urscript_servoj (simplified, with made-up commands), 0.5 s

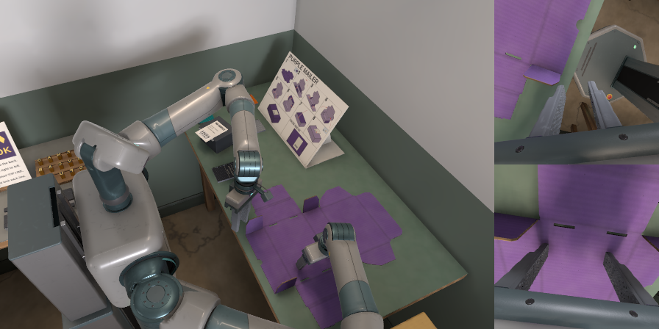R joints 89 46 -97 114 -88 69 -23, 548 -160 17, 0 28 -96, -100 1 0, 95. L joints 98 20 -92 130 103 -82 49, 367 20 98, -14 -4 -99, -85 -51 14, 39. Torso joints 603. Base. Camera 118 -611 1118, 27 62 -74, 91 -41 -1
right: servoj([1.5509, 0.8107, -1.6883, 1.9870, -1.5279, 1.1958, -0.4100])
right: rq_move(67)
left: servoj([1.7082, 0.3555, -1.5986, 2.2635, 1.8013, -1.4253, 0.8542])
left: rq_move(177)
set_torso([0.603])
set_base([0.000, 0.000, 0.0000])

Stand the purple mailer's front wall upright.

right: servoj([1.5373, 0.8091, -1.6960, 1.9860, -1.5455, 1.1827, -0.4096])
right: rq_move(66)
left: servoj([1.5858, 0.3577, -1.6172, 2.2775, 1.7470, -1.4638, 0.3199])
set_base([0.000, 0.000, -0.0001])
